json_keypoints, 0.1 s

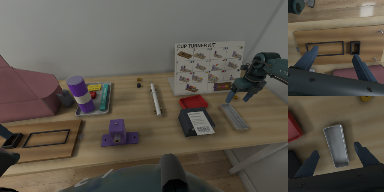R 610 -361 98, -1 -1 -100, 28 -96 1, 82. L 221 520 179, 0 0 -100, 0 100 0, 80. Base. Head 10 44. Camera 110 15 537, 70 13 -70, 18 -98 0
{"right": {"points": [610.9, -360.1, 218.0, 595.8, -311.9, 97.6, 624.0, -410.3, 98.3]}, "left": {"points": [221.0, 519.5, 299.4, 221.0, 569.6, 179.5, 220.9, 469.6, 179.4]}, "base": [0.0, 0.0, 0.000], "head": [0.182, 0.773]}

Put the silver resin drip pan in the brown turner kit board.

{"right": {"points": [603.3, -362.5, 192.9, 588.1, -314.3, 72.7, 616.3, -412.8, 73.3]}, "base": [-0.1, 0.0, 0.000]}
